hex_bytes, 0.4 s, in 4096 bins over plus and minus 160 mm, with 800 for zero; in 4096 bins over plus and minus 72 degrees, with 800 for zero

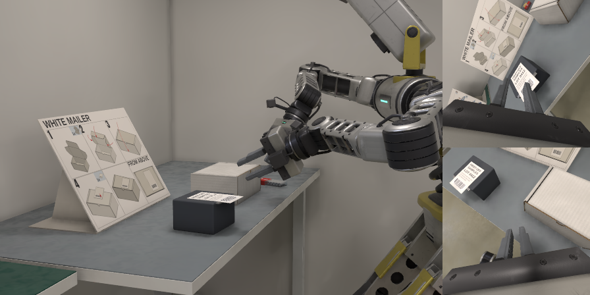R 137 254 1601, -52 82 -25, -44 0 90, 14. L 59 236 1354, -82 44 37, 50 86 9, 30. Base. Camera 1143, 0 14 99, 100 1 0

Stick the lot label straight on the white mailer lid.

800800800800800800DFC8248237E084D82E868BAB800800800
